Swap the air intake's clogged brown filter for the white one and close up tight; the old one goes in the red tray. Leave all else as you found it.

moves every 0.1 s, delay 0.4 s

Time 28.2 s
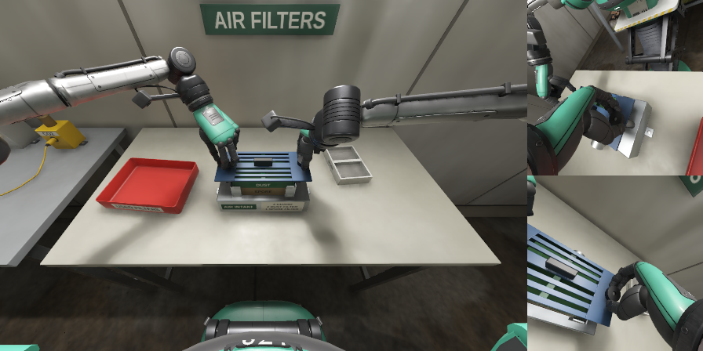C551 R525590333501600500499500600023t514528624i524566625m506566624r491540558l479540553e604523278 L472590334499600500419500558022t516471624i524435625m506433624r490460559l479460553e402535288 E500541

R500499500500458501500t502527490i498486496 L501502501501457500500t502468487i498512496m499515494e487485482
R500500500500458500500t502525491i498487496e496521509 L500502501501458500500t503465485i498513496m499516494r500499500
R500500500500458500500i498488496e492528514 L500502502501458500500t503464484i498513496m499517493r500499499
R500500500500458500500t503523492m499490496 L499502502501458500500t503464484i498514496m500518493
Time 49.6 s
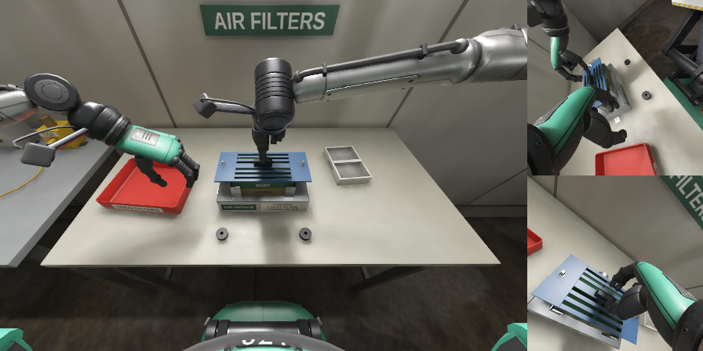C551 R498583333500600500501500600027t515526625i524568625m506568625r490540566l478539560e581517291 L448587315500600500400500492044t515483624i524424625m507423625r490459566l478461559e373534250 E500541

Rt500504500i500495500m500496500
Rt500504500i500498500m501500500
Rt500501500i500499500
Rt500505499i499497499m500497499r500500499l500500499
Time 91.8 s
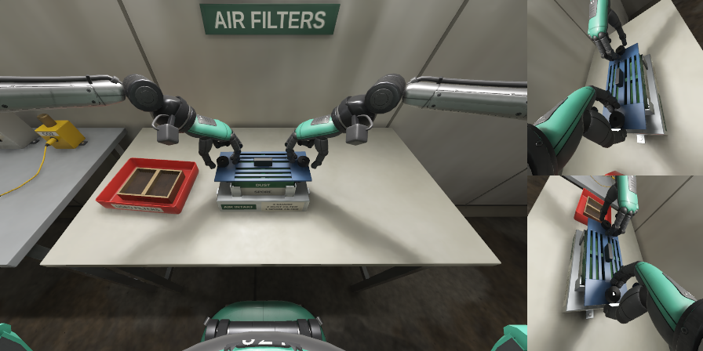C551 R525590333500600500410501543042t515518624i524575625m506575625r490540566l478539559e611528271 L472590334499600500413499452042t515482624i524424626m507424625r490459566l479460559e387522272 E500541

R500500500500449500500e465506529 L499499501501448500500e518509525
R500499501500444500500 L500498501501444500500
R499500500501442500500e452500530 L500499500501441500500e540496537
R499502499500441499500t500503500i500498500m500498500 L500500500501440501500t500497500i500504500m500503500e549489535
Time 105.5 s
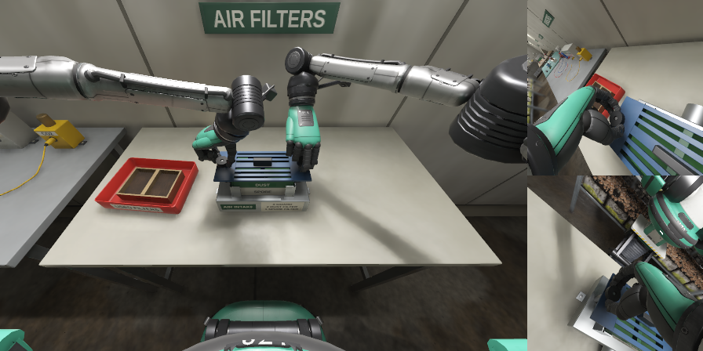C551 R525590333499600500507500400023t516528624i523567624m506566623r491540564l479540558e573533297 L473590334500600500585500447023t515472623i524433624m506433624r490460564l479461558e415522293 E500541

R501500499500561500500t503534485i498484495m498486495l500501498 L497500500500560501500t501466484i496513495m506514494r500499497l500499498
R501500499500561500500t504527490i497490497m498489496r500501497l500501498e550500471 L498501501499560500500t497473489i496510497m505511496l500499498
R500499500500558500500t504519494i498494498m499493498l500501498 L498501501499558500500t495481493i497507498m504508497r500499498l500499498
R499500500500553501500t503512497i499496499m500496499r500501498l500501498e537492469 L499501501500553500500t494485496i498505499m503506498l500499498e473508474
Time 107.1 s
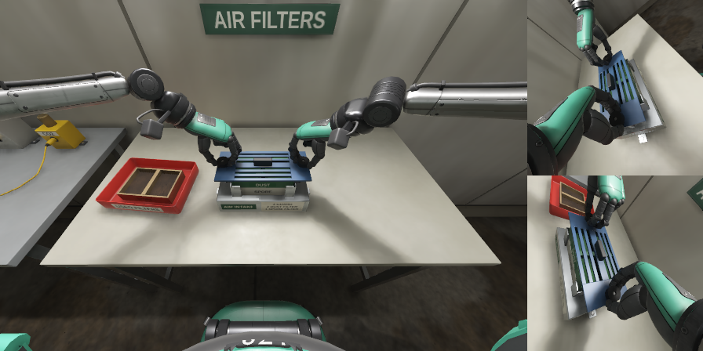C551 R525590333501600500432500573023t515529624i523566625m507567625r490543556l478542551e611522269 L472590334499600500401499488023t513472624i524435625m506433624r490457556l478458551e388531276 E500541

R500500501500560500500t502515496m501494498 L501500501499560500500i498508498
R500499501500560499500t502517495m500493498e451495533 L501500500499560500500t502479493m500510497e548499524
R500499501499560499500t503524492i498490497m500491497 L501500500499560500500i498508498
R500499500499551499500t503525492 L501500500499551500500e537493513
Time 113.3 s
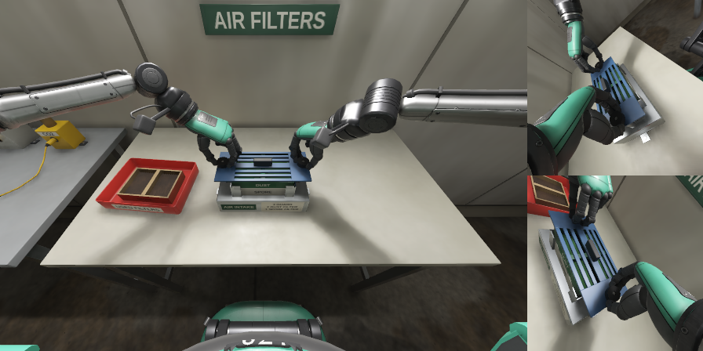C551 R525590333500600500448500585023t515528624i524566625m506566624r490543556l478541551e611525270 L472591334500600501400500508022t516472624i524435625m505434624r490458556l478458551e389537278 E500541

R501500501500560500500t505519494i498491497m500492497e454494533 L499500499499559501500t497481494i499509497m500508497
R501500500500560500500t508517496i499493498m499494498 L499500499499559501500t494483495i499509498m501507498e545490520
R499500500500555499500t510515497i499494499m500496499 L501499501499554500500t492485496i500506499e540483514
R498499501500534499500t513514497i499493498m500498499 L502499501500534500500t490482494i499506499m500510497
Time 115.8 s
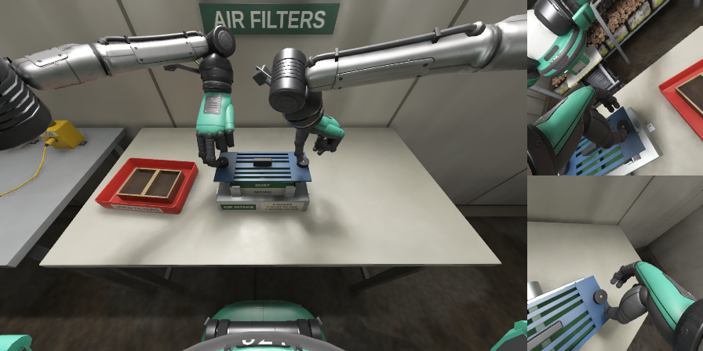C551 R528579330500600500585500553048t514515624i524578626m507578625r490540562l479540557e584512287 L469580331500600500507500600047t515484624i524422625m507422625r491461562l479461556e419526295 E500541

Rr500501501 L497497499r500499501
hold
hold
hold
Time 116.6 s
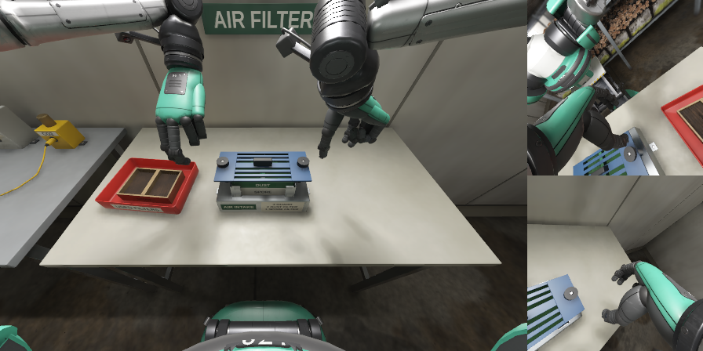C551 R536566321500600500585500553060t515509624i524584625m507584625r490540566l478540559e592501276 L461567322500600500507500600060t515491624i524416625m507416625r491460566l478461559e408518288 E500541

hold
hold
hold
hold
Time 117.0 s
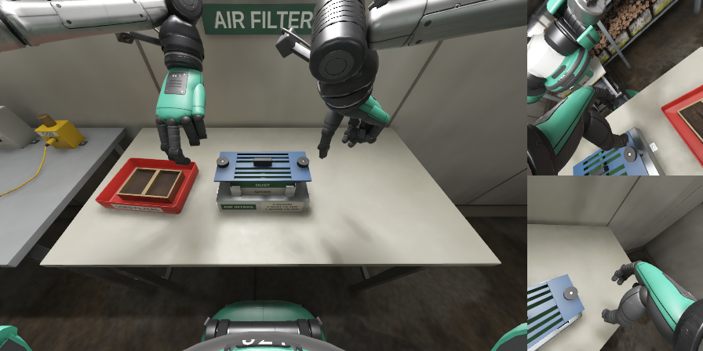C551 R536566321500600500585500553060t515509624i524584625m507584625r490540566l478540559e592501276 L461567322500600500507500600060t515491624i524416625m507416625r491460566l478461559e408518289 E500541

hold
hold
R500499500
hold
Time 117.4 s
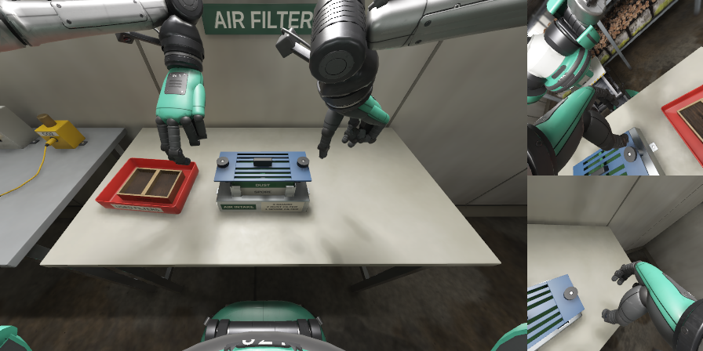C551 R536566321500600500585500553060t515509624i524584625m507584625r490540566l478540559e592501276 L461567322500600500507500600060t515491624i524416625m507416625r491460566l478461559e408518289 E500541

done
